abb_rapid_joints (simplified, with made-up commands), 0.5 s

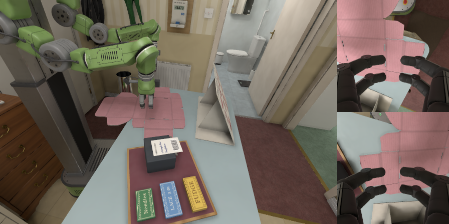R joints 8 -31 81 54 63 -133 -45, 447 -185 159, 0 24 -97, 0 97 24, 24, tips 18 -20 131, 18 20 131, -18 20 131, -18 -20 131. L joints 7 -32 82 54 63 -132 -45, 447 184 159, 0 -24 -97, 0 97 -24, 24, tips 18 20 130, 18 -20 131, -18 -20 130, -18 20 131. Torso joints 806. Base. Camera 505 -767 553, 6 79 -61, 100 -3 6
T_ROB_R: MoveAbsJ [7.5,-31.4,80.8,54.2,63.3,-133.0,-44.9], v10, fine, tool0;
T_ROB_R: g_MoveTo 23.7;
T_ROB_R: Set_thumb [18.4,-19.7,130.7];
T_ROB_R: Set_index [18.4,20.0,130.8];
T_ROB_R: Set_middle [-18.4,20.0,130.8];
T_ROB_R: Set_ring [-18.4,-20.0,130.8];
T_ROB_L: MoveAbsJ [7.2,-31.9,81.7,53.6,62.8,-132.3,-45.2], v10, fine, tool0;
T_ROB_L: g_MoveTo 24.1;
T_ROB_L: Set_thumb [18.4,20.0,130.2];
T_ROB_L: Set_index [18.4,-20.2,130.5];
T_ROB_L: Set_middle [-18.4,-19.9,130.4];
T_ROB_L: Set_ring [-18.4,19.5,130.5];
Set_torso [806.5];
Set_base [0.0,0.0,0.0];

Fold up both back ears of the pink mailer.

T_ROB_R: MoveAbsJ [7.5,-33.4,62.8,60.8,50.5,-112.1,-60.7], v300, fine, tool0;
T_ROB_R: Set_thumb [18.4,-20.0,131.2];
T_ROB_R: Set_middle [-18.4,20.1,130.9];
T_ROB_R: Set_ring [-18.4,-20.1,130.9];
T_ROB_L: MoveAbsJ [7.0,-34.0,63.6,60.1,50.0,-111.3,-60.7], v300, fine, tool0;
T_ROB_L: Set_index [18.4,-19.6,130.6];
T_ROB_L: Set_middle [-18.4,-19.6,130.6];
T_ROB_L: Set_ring [-18.4,19.7,130.6];
Set_base [0.0,0.1,0.0];
